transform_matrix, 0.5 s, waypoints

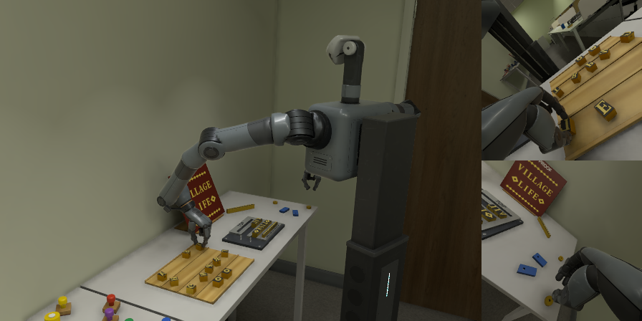R 458 -313 926, 2 0 -100, 92 40 2, 16, tips 17 31 124, 25 63 125, 6 63 125, -13 41 67. L 445 354 836, -3 -1 -100, 89 46 -3, 10, tips 16 -28 123, 25 -64 124, 6 -44 68, -13 -40 60. Base. Camera -853 1256 1613, 73 -62 -27, -64 -77 2
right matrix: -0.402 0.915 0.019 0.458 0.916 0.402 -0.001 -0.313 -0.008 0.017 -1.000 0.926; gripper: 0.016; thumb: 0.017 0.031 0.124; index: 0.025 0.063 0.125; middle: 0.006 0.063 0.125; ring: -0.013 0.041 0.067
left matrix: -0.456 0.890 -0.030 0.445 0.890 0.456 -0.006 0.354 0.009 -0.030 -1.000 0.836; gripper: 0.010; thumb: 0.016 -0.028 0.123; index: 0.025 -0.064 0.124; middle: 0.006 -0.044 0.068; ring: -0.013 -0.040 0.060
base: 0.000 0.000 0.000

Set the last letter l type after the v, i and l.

right gripper: 0.015; ring: -0.013 0.040 0.066
left matrix: -0.654 0.756 -0.026 0.446 0.757 0.654 -0.012 0.342 0.008 -0.027 -1.000 0.879; gripper: 0.000; thumb: 0.018 -0.036 0.121; index: 0.024 -0.055 0.122; middle: 0.006 -0.044 0.064; ring: -0.013 -0.041 0.057
